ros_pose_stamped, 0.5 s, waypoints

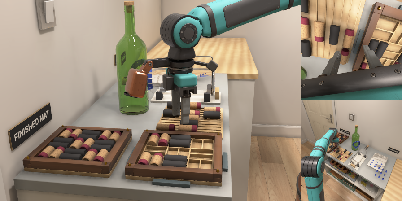R 620 559 67, 0 0 -100, -63 77 0, 57. Camera 338 1398 405, 38 -87 -32, -92 -39 -3
pose: {position: {x: 0.6196, y: 0.5592, z: 0.0672}, orientation: {x: -0.336, y: 0.942, z: 0.000, w: 0.002}}
gripper: {position: 0.0570}

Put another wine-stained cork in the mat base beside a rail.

pose: {position: {x: 0.5816, y: 0.3951, z: 0.0656}, orientation: {x: -0.738, y: 0.675, z: 0.001, w: -0.002}}
